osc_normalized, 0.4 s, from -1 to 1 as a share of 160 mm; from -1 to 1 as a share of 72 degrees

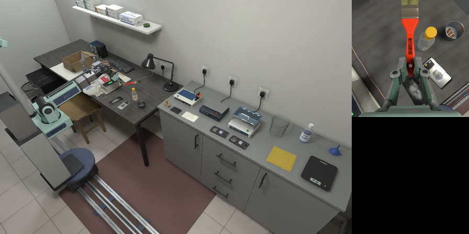R 727 -164 927, 46 -33 -82, -59 -81 0, 16. Base. Camera -276 -1755 2153, 53 49 -69, 65 -76 -4

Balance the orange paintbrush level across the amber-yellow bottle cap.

[-0.059, -0.054, -0.020, 0.000, 0.000, 0.000, 1.00, 0.000, 0.000, 0.000]
